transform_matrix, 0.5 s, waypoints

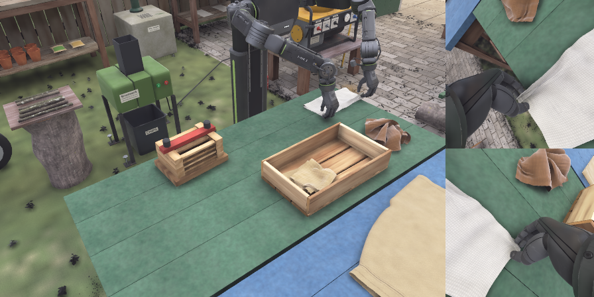R 584 -147 25, -44 -2 -90, 90 4 -44, 16, tips 12 25 104, 17 54 105, 3 54 105, -11 55 102, -24 56 92. L 583 96 25, -44 1 -90, -90 2 44, 17, tips 12 -25 104, 18 -54 105, 3 -54 105, -11 -55 102, -23 -56 92. Base. Camera 1434 -1239 858, -67 44 -60, 59 81 -6
right matrix: -0.042 0.897 -0.441 0.584 0.999 0.038 -0.019 -0.147 0.000 -0.441 -0.897 0.025; gripper: 0.016; thumb: 0.012 0.025 0.104; index: 0.017 0.054 0.105; middle: 0.003 0.054 0.105; ring: -0.011 0.055 0.102; little: -0.024 0.056 0.092
left matrix: -0.020 -0.899 -0.437 0.583 -1.000 0.019 0.007 0.096 0.002 0.437 -0.899 0.025; gripper: 0.017; thumb: 0.012 -0.025 0.104; index: 0.018 -0.054 0.105; middle: 0.003 -0.054 0.105; ring: -0.011 -0.055 0.102; little: -0.023 -0.056 0.092
base: 0.000 0.000 0.000

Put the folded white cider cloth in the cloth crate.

right matrix: -0.042 0.897 -0.441 0.586 0.999 0.038 -0.019 -0.148 0.000 -0.441 -0.897 0.030; gripper: 0.033; thumb: 0.012 0.017 0.104; index: 0.017 0.062 0.105; middle: 0.003 0.063 0.105; ring: -0.011 0.063 0.102; little: -0.024 0.065 0.092
left matrix: -0.020 -0.899 -0.437 0.585 -1.000 0.019 0.007 0.096 0.002 0.437 -0.899 0.030; gripper: 0.033; thumb: 0.012 -0.017 0.104; index: 0.018 -0.062 0.105; middle: 0.003 -0.062 0.105; ring: -0.011 -0.062 0.102; little: -0.023 -0.064 0.092
